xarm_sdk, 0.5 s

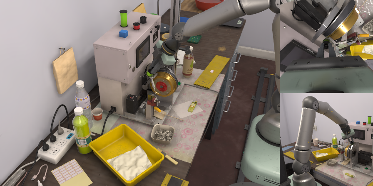R 582 2 229, 51 2 -86, -63 69 -36, 14. Camera 156 1010 923, 35 -72 -60, -90 -43 -2
arm.set_servo_cartesian([582.3, 1.8, 229.0, -157.4, 21.3, -129.3])
arm.set_gripper_position(108)

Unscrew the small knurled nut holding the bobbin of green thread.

arm.set_servo_cartesian([582.3, 1.8, 229.0, -150.0, 6.4, -99.5])
arm.set_gripper_position(0)
